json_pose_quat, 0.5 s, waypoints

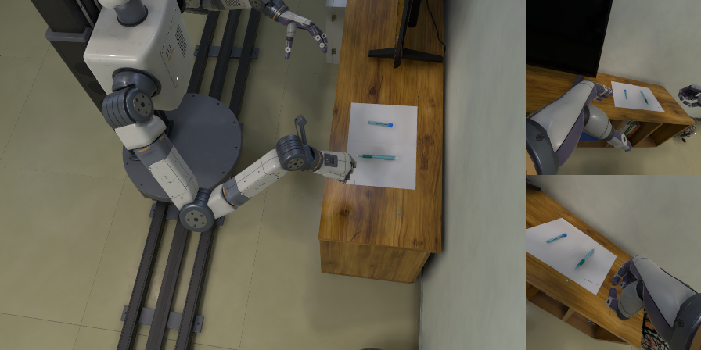R 599 -199 543, 8 15 -99, 99 10 10, 0, tips 18 37 106, 19 57 108, 6 43 74, -10 40 66, -21 39 60. L 458 176 598, 24 -79 -57, -97 -23 -8, 96, tips 15 12 123, 21 -106 124, 4 -106 125, -13 -107 122, -28 -104 102. Base. Camera 640 -864 1856, -17 43 -89, 98 16 -12
{"right": {"position": [0.599, -0.199, 0.543], "rotation": [0.018, -0.664, -0.743, -0.082], "gripper": 0.000, "thumb": [0.018, 0.037, 0.106], "index": [0.019, 0.057, 0.108], "middle": [0.006, 0.043, 0.074], "ring": [-0.010, 0.040, 0.066], "little": [-0.021, 0.039, 0.060]}, "left": {"position": [0.458, 0.176, 0.598], "rotation": [0.258, 0.684, -0.562, 0.386], "gripper": 0.096, "thumb": [0.015, 0.012, 0.123], "index": [0.021, -0.106, 0.124], "middle": [0.004, -0.106, 0.125], "ring": [-0.013, -0.107, 0.122], "little": [-0.028, -0.104, 0.102]}, "base": [0.000, 0.000, 0.000]}

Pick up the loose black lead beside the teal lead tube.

{"right": {"position": [0.642, -0.165, 0.470], "rotation": [0.005, -0.638, -0.768, -0.049], "thumb": [0.018, 0.036, 0.106], "middle": [0.006, 0.044, 0.073]}, "left": {"position": [0.458, 0.177, 0.598], "rotation": [0.258, 0.684, -0.562, 0.387]}}
